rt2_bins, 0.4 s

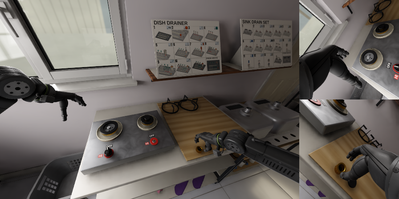R 518 -188 841, 1 1 -100, 80 61 1, 45, tips 13 10 105, 20 68 105, 6 68 105, -9 34 55, -18 33 50. L 387 417 1086, 0 0 -100, -100 0 0, 81, tips 13 10 103, 18 -89 104, 3 -90 105, -11 -90 102, -24 -88 86. Base. Camera 139 21 1373, 81 19 -56, 23 -97 0

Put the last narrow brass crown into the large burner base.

0 128 128 110 128 128 128 112 128 128 128 128 128 128 128 128 128 128 128 128 128 128 128 128 128 128 128 128 128 0 128 128 128 128 128 128 128 128 128 128 128 128 128 128 128 128 128 128
